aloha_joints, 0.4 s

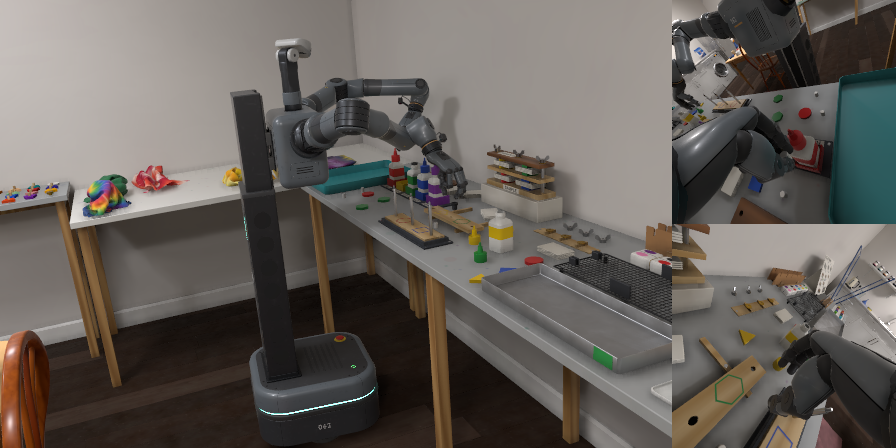R joints 91 102 -104 139 59 -88 125, 468 -372 136, 0 0 -100, 40 -92 0, 43, tips 16 17 124, 26 77 124, 6 77 125, -13 41 66. L joints 91 69 -89 72 136 -105 -106, 541 337 174, -8 13 -99, 67 75 4, 5, tips 16 -37 123, 24 -58 125, 6 -58 124, -13 -42 57. Torso joints 586. Base. Camera -245 -2224 669, 17 94 -29, 97 -21 -10
[1.589, 1.204, -1.559, 1.250, 2.380, -1.839, -1.856, 0.05, 0.016, -0.037, 0.123, 0.024, -0.058, 0.125, 0.006, -0.058, 0.124, -0.013, -0.042, 0.057, 1.590, 1.787, -1.809, 2.433, 1.031, -1.538, 2.190, 0.45, 0.016, 0.017, 0.124, 0.026, 0.077, 0.124, 0.006, 0.077, 0.125, -0.013, 0.041, 0.066, 0.586, 0.000, 0.000, 0.000]

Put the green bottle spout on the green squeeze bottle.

[1.595, 1.503, -1.515, 1.594, 2.493, -1.573, -1.613, 0.00, 0.018, -0.048, 0.120, 0.023, -0.050, 0.122, 0.006, -0.054, 0.123, -0.013, -0.042, 0.056, 1.455, 1.969, -1.839, 2.286, 0.950, -1.355, 2.064, 0.45, 0.017, 0.017, 0.124, 0.027, 0.077, 0.124, 0.006, 0.077, 0.125, -0.013, 0.041, 0.067, 0.586, 0.000, 0.000, 0.001]
